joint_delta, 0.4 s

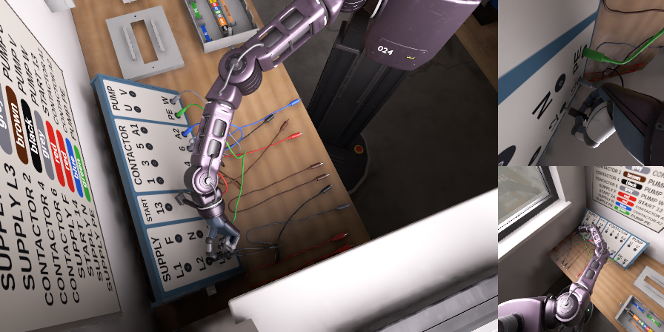R joints 65 40 -75 45 -47 38 -14, 706 -256 129, 97 19 -14, -24 68 -69, 1, tips 15 30 90, 15 49 92, 5 38 53, -9 35 47, -18 35 43. Torso joints 745. Base. Camera 750 -200 958, -33 -7 -94, -32 95 4

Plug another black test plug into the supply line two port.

R518495467500479482561499t504524481i506476480m500500500r500500500l500500500 B500500500
